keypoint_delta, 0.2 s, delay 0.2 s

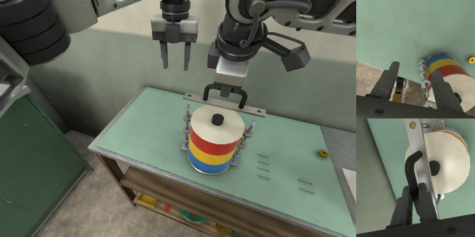R 112 213 302, 13 93 35, -32 38 -87, 11. L -7 220 433, 0 100 0, 98 0 -17, 50. Base. Head 0 46. Camera 518, 0 72 69, 100 0 0

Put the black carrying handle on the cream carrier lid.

R499504499496504491503496510 L500500500 B500500500
